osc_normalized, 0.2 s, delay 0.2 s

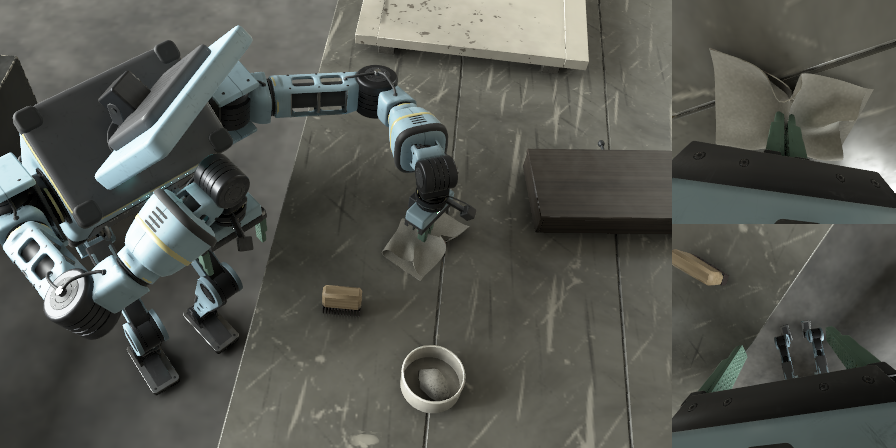R 430 31 204, 0 0 -100, 0 -100 0, 110. L 540 445 14, 0 -1 -100, 17 -99 1, 2. Camera 1145 -325 1347, -45 38 -80, 63 77 1

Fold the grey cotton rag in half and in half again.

[0.000, 0.000, 0.000, 0.000, 0.000, 0.000, -1.00, -0.005, 0.005, 0.110, -0.034, -0.005, -0.001, 1.00]
